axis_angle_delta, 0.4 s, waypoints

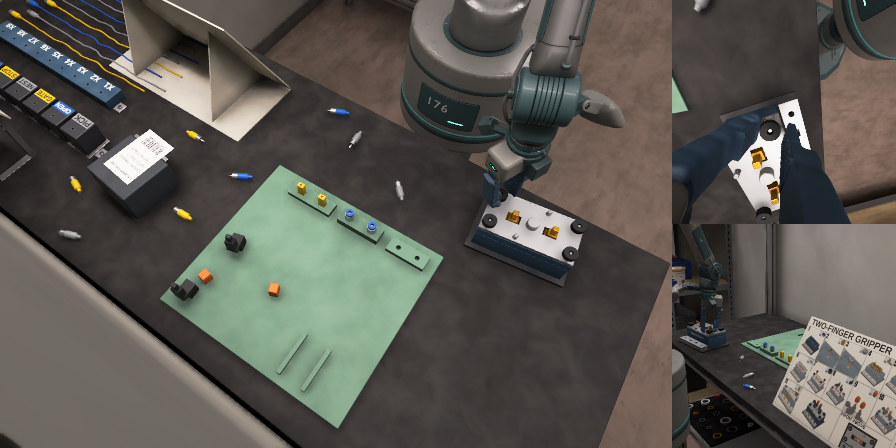R 383 209 92, -12 8 -99, -86 48 14, 30. Base. Camera 948 195 810, -41 -27 -87, -53 85 -1

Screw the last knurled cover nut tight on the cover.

position: 0.0 -1.3 -0.4; rotation: -0.01 -0.01 1.00 51.1; gripper: 2.7
